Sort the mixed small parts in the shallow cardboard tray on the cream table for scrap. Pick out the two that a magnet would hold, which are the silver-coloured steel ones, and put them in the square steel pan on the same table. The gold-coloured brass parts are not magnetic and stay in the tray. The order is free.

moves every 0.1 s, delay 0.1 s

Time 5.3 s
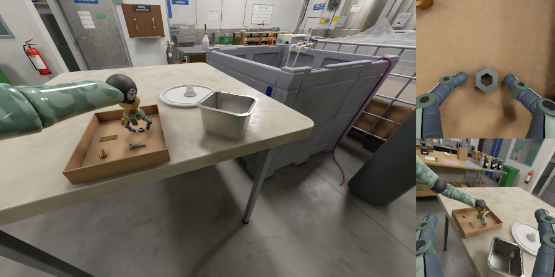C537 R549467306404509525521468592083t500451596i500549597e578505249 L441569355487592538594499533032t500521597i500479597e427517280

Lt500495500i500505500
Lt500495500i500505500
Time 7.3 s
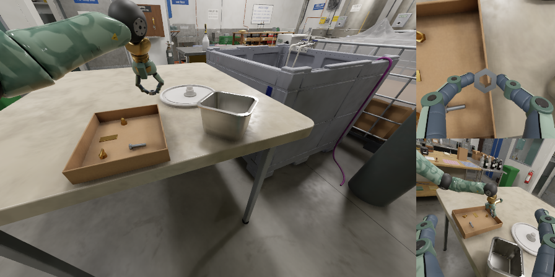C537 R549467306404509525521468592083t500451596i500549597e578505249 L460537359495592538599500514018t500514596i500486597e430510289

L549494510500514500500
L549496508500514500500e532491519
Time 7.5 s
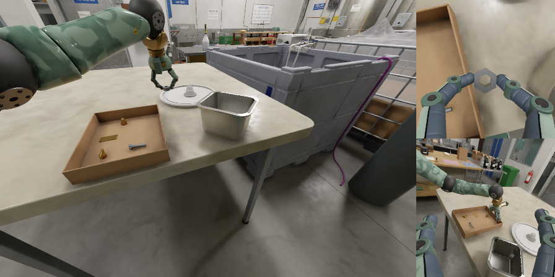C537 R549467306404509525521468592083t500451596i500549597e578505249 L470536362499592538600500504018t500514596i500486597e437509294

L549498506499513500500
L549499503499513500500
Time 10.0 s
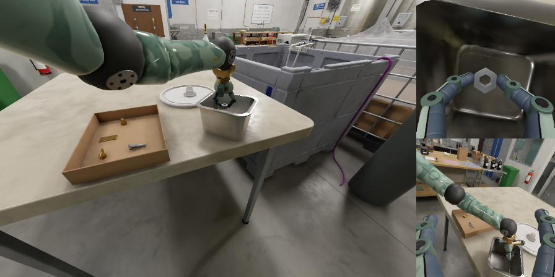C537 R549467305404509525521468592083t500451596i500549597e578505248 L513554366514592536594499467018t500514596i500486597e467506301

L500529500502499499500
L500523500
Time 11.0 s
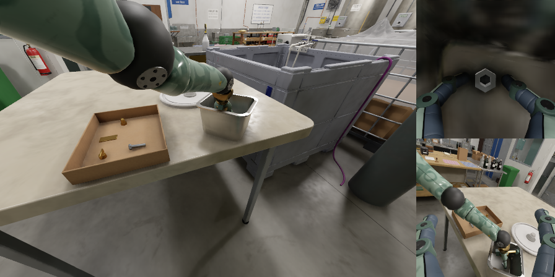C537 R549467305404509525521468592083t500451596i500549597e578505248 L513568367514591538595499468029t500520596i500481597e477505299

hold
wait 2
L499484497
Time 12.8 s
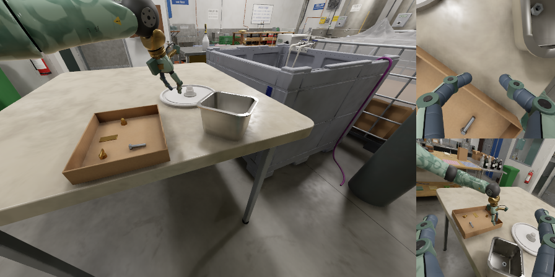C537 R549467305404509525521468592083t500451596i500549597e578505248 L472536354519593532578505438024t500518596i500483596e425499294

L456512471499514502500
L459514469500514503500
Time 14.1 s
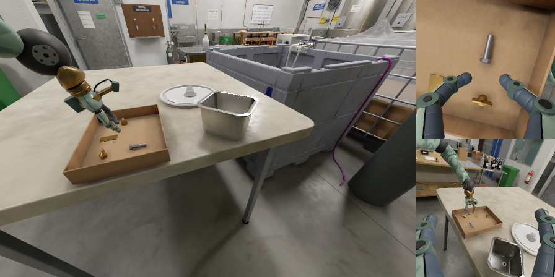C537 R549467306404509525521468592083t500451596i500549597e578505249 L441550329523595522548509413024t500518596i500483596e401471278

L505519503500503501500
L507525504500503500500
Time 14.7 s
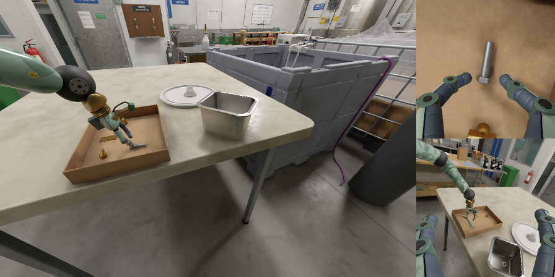C537 R549467306404509525521468592083t500451596i500549597e578505249 L445564332524595520543509410024t500518596i500483596e405488278

L504512501
L502506500
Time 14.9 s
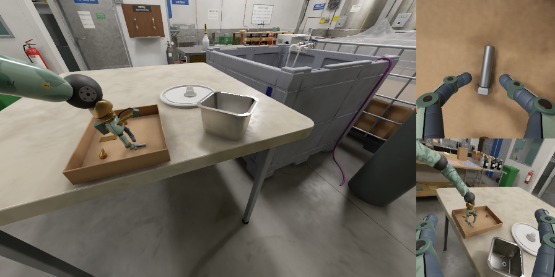C537 R549467306404509525521468592083t500451596i500549597e578505249 L445568333523595520541509409024t500518596i500483596e406492279

L501501499
hold
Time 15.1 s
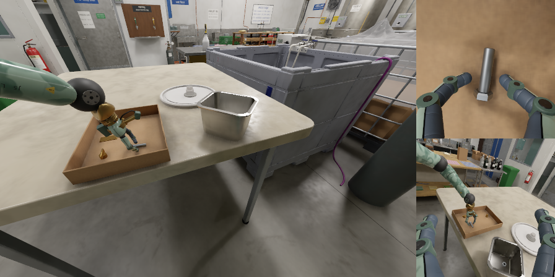C537 R549467306404509525521468592083t500451596i500549597e578505249 L446569333523595521541510409024t500518596i500483596e407494279

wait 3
L501499499
hold
L501499499
hold
hold
Lt500495500i500504500
hold
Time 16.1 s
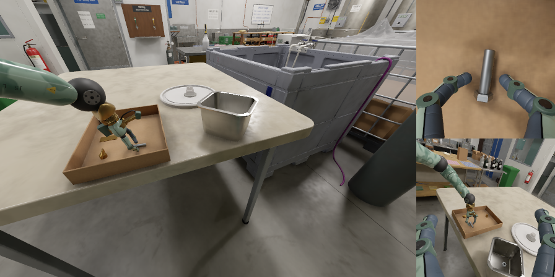C537 R549467306404509525521468592083t500450596i500549597e578505249 L446569333523595521541510409024t500518596i500483596e407494279

hold
Lt500495500i500504500
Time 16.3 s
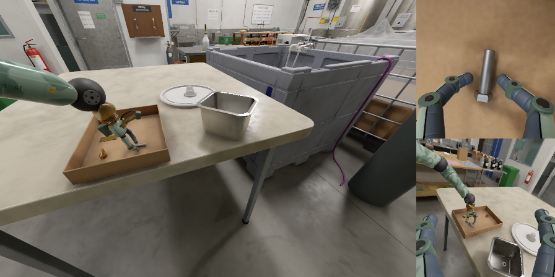C537 R549467306404509525521468592083t500451596i500549597e578505249 L446569333523595521541510409018t500514596i500485596e407494279

Lt500495500i500504500
hold
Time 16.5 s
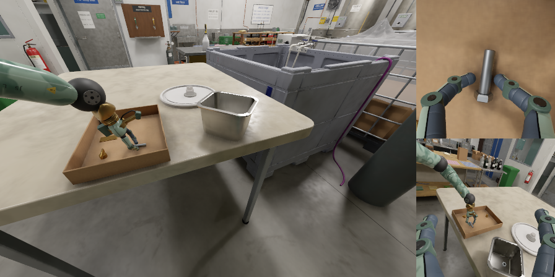C537 R549467306404509525521468592083t500451596i500549597e578505249 L446569333523595521541510409015t500512596i500487596e407494279

Lt500495500i500504500
Lt500495500i500504500
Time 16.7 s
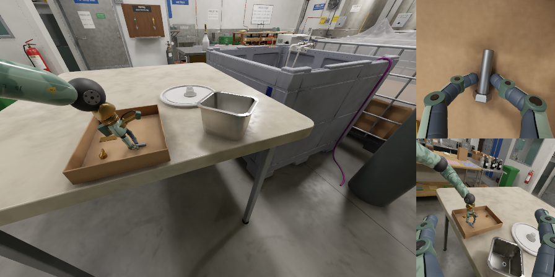C537 R549467306404509525521468592083t500451596i500549597e578505249 L446569333523595521541510409009t500509596i500489596e407494279

Lt500499500i500501500
Lt500496498i500507497
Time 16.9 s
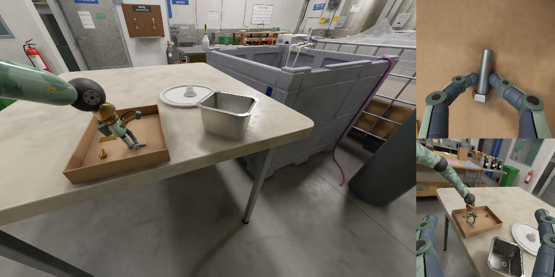C537 R549467306404509525521468592083t500450596i500549597e578505249 L446569333523595521541510409007t500507597i500489597e407494279

Lt500493496i500513494
Lt500491495i500515493
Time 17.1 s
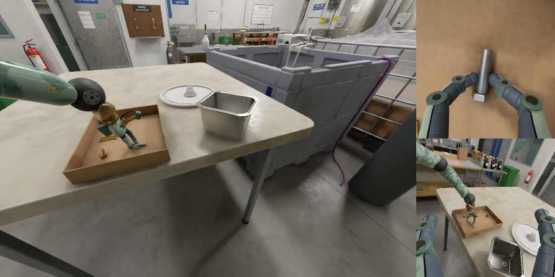C537 R549467306404509525521468592083t500451596i500549597e578505249 L446569333523595521541510409007t500508597i500489597e407494279

Lt500490495
hold
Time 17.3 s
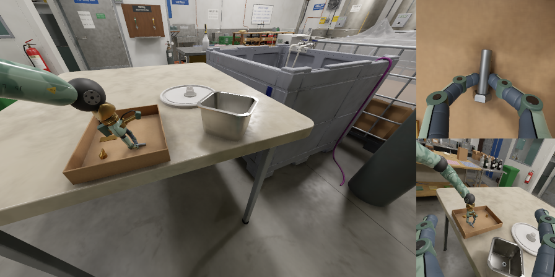C537 R549467306404509525521468592083t500451596i500549597e578505249 L446569333523595521541510409005t500507596i500491596e407494279

Lt500491496
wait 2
L499486498
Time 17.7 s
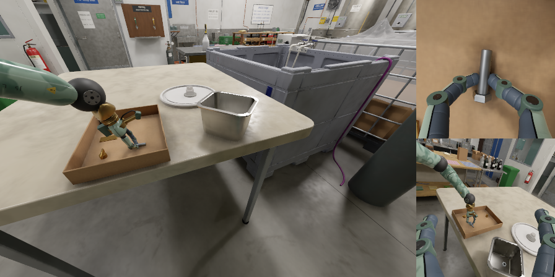C537 R549467306404509525521468592083t500451596i500549597e578505249 L446569333523595521541510409005t500507596i500491596e407494279

L498472497
L499461497
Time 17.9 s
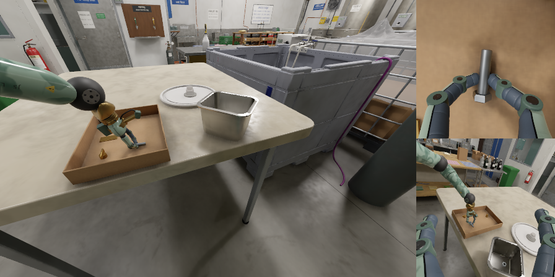C537 R549467306404509525521468592083t500450596i500549597e578505249 L446567333523595521541510409005t500507596i500491596e407492279

L501454498
L507452504
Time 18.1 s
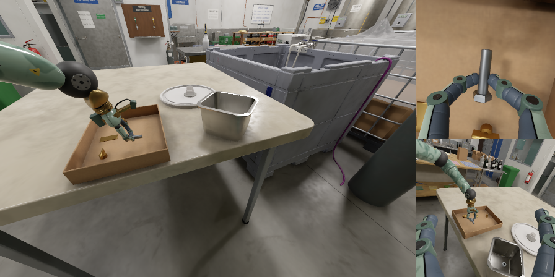C537 R549467306404509525521468592083t500451596i500549597e578505249 L445559333523595521541510409005t500507596i500491596e404486279

L514455512500499499500
L524464519
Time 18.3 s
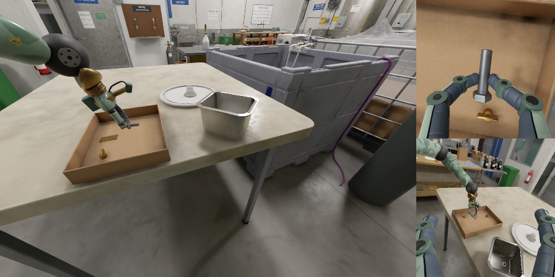C537 R549467306404509525521468592083t500450596i500549597e578505249 L446549334523595521541510409005t500507596i500491596e403479279

L533474524500498499500
L539483525500498499500
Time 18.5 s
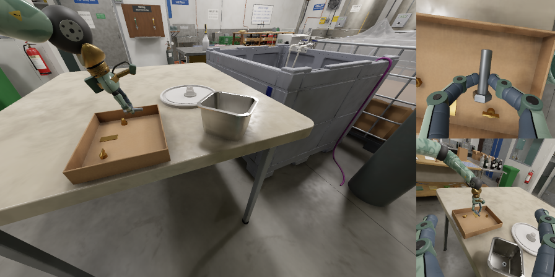C537 R549467306404509525521468592083t500451596i500549597e578505249 L451541338524595521542509410005t500507596i500491596e404481281

L542489524500498499500
L545493522
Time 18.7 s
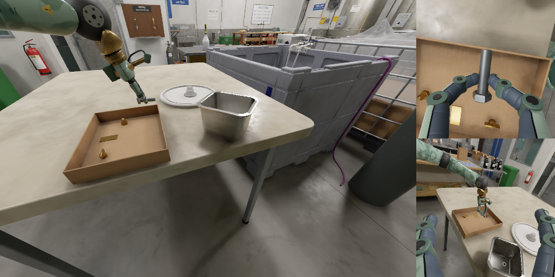C537 R549467306404509525521468592083t500451596i500549597e578505249 L459537344524595521544509410005t500507596i500491596e410490285

L546494520501499499500
L547496517501498499500
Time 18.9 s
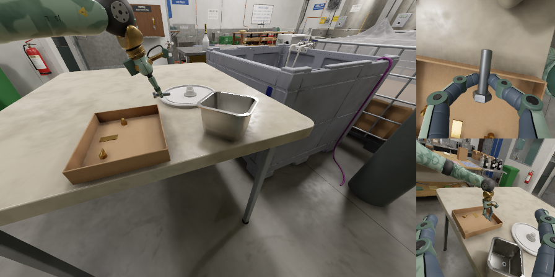C537 R549467306404509525521468592083t500450596i500549597e578505249 L469536349525595521545508411005t500507596i500491596e418496291

L548497515501498499500
L549498512501498499500
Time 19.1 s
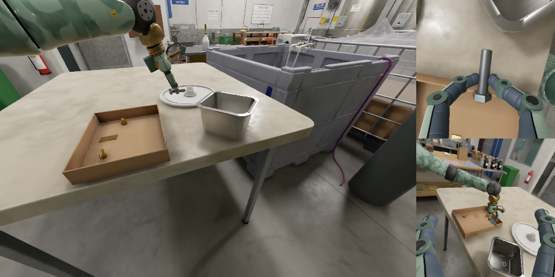C537 R549467305404509525521468592083t500451596i500549597e578505248 L479535353525594522546508412005t500507596i500491596e427499295

L550499509
L550500506500499499500
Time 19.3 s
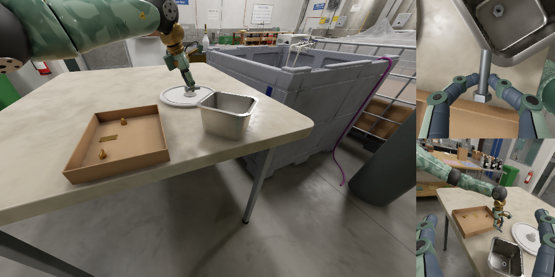C537 R549467305404509525521468592083t500451596i500549597e578505248 L490535356526594523547508412005t500507596i500491596e436501299

L548501505500499499500
L545502502501498499500
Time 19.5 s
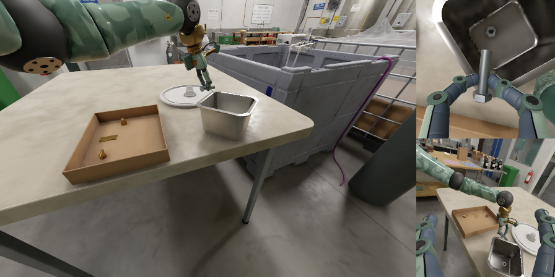C537 R549467305404509525521468592083t500450596i500549597e578505248 L501535358526594523548508412005t500507596i500491596e446501302

L540502500
L532501499
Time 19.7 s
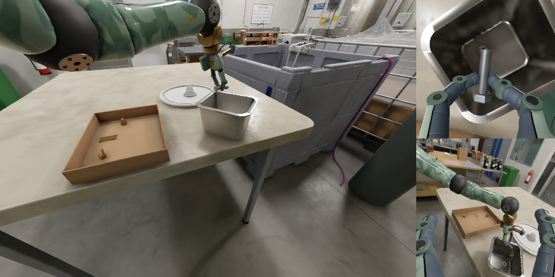C537 R549467305404509525521468592083t500451596i500549597e578505248 L511536359526594523549508413005t500507596i500491596e454501304

L524501498500499500500
L513500498
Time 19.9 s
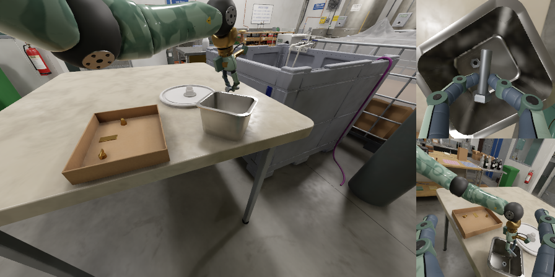C537 R549467305404509525521468592083t500450596i500549597e578505248 L518536359526594524549508413005t500507596i500491596e461500305

hold
hold
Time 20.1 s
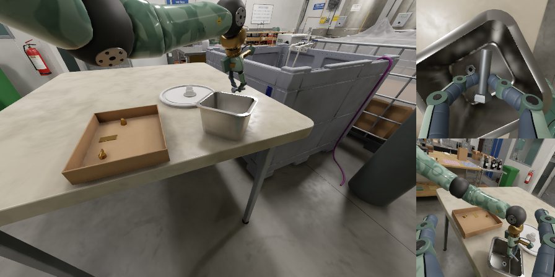C537 R549467305404509525521468592083t500450596i500549597e578505248 L521536359526594524550508414005t500507596i500491596e464500305

hold
hold
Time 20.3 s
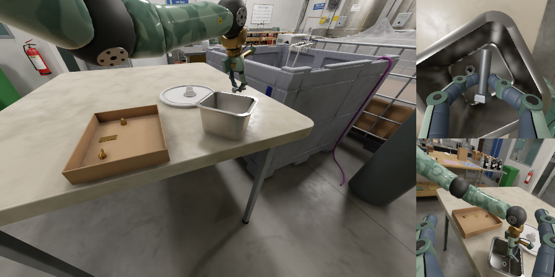C537 R549467305404509525521468592083t500451596i500549597e578505248 L522536359526594524550508414005t500507596i500491596e464500305

hold
L498499498
hold
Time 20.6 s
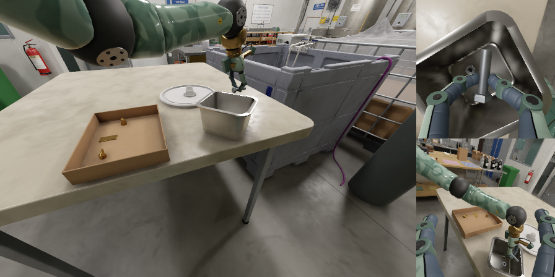C537 R549467305404509525521468592083t500451596i500549597e578505248 L522536359526594524550508414005t500507596i500491596e464500305

hold
hold
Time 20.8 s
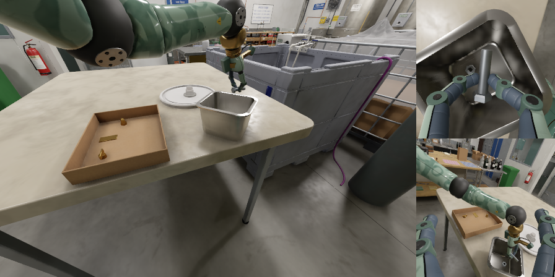C537 R549467305404509525521468592083t500451596i500549597e578505248 L521536359526594524550508414005t500507596i500491596e464500305

L499511498
L499523498
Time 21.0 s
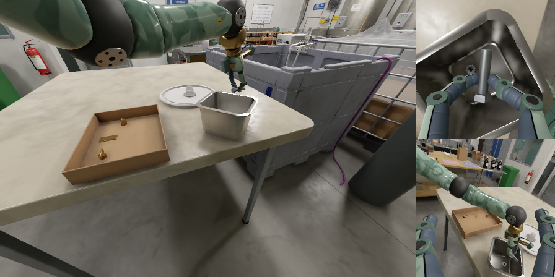C537 R549467305404509525521468592083t500451596i500549597e578505248 L521536359526594524550508414005t500507596i500491596e464500305

L499530499499499501500e513510493
L499532499
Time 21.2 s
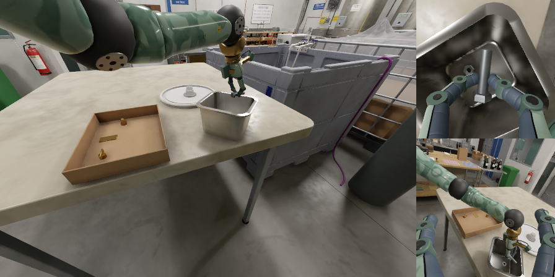C537 R549467305404509525521468592083t500450596i500549597e578505248 L521542359526594524550508414005t500507596i500491596e464501304

L500533498500499501500
L500532498500499501500
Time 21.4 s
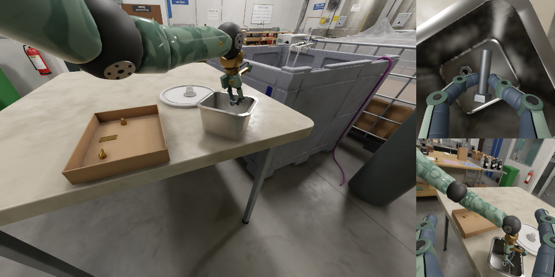C537 R549467305404509525521468592083t500451596i500549597e578505248 L521549359525594523551508414005t500507596i500491596e467504302

L499532498
L498529498500499500500
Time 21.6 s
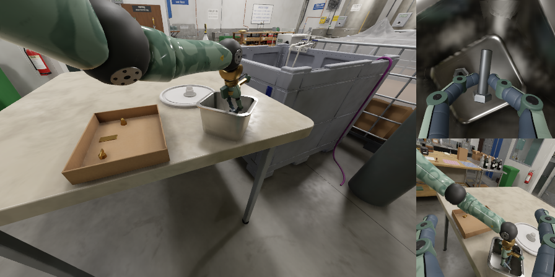C537 R549467305404509525521468592083t500450596i500549597e578505248 L521556359524594523551508415005t500507596i500491596e470505301

L498523498
L499516498500499500500t500493497i500511496
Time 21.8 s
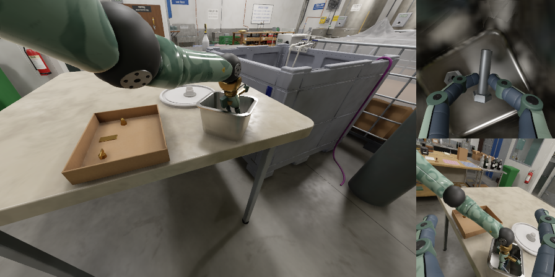C537 R549467305404509525521468592083t500451596i500549597e578505248 L521563359524594523552508415005t500507596i500491596e474505300

L499508497t500498499i500504499
L499501497t500501500i500499500
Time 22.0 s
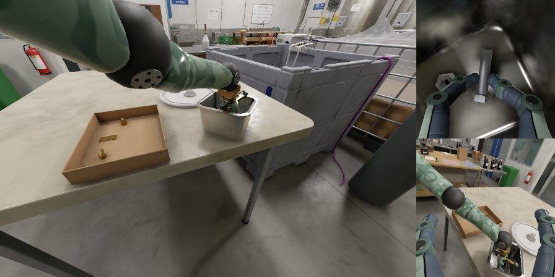C537 R549467305404509525521468592083t500451596i500549597e578505248 L521567359523594523553508415005t500507596i500491596e477505299

Lt500503500i500497500
Lt500505500i500495500
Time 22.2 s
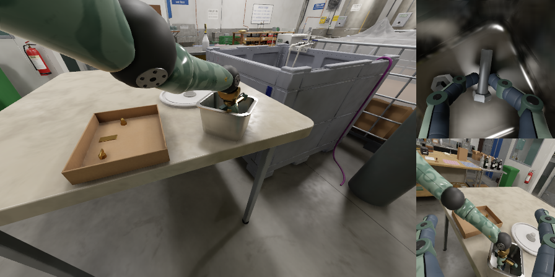C537 R549467305404509525521468592083t500451596i500549597e578505248 L521568359523594523553508415007t500508596i500490597e478505299

Lt500508500i500494500
Li500497500
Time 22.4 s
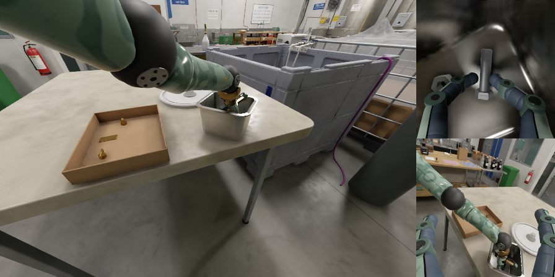C537 R549467305404509525521468592083t500450596i500549597e578505248 L521568359523594523553508415011t500510596i500488597e478505299

Lt500504500i500498500
hold
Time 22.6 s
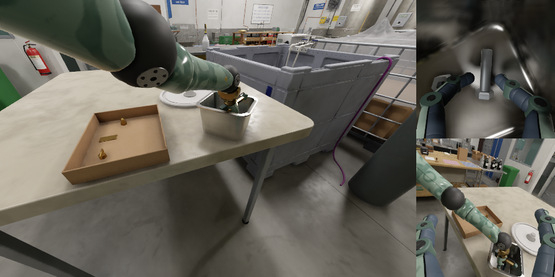C537 R549467305404509525521468592083t500450596i500549597e578505248 L521568359523594523553508415019t500515596i500485597e478505299

hold
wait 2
L499484498
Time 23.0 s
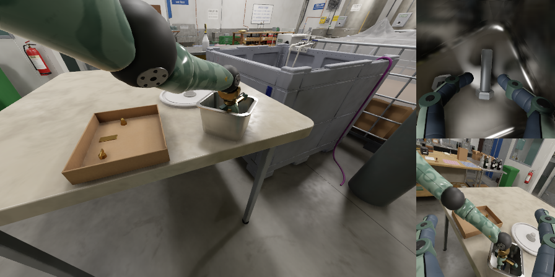C537 R549467305404509525521468592083t500451596i500549597e578505248 L521568359523594523553508415021t500516596i500484597e478505299

L498469497
L497456496
